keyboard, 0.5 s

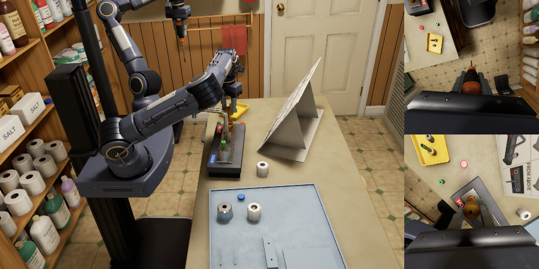R 43 706 1202, 0 100 0, 77 0 -64, 38. L -148 486 1565, 0 100 -1, -90 1 43, 29. Base. Camera 867, -6 57 82, 100 10 0

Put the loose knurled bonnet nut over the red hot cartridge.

R> f11 x38 L> x29
